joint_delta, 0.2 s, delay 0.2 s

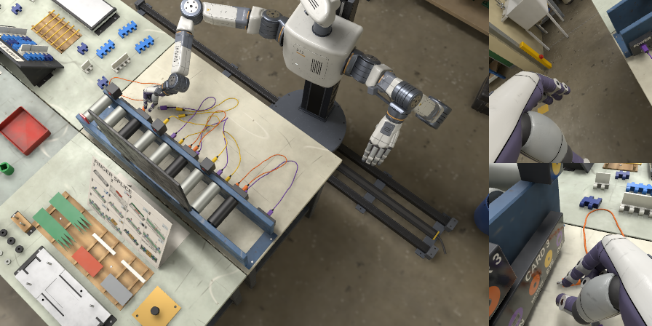R joints 109 70 -122 97 -137 76 -31, 601 -548 55, 59 -8 -81, -14 -99 0, 3, tips 15 33 125, 16 58 127, 6 43 73, -10 40 65, -21 39 59. L joints 129 66 -72 91 91 -110 26, 451 399 417, 0 0 -100, -100 0 0, 96, tips 15 12 123, 21 -106 124, 4 -106 125, -13 -107 122, -28 -104 102. Torso joints 573. Base. Camera 1215 407 1880, -31 -22 -93, -52 85 -3

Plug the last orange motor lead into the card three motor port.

R511608498515466332342515t500491500i499513498m500500501r500500501l500500501 L500500500500500500499500
